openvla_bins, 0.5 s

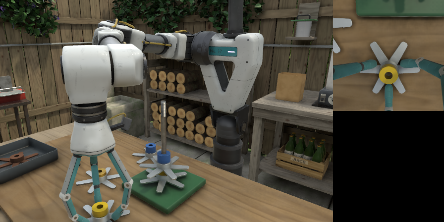R -136 206 509, 0 95 30, 33 28 -90, 49, tips 0 -31 199, 27 16 200, -27 16 200. Base. Camera 376, -1 -96 -29

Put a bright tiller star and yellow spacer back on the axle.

128 129 128 128 128 128 61 128 132 128 124 126 128 132 125 128 128 128 128
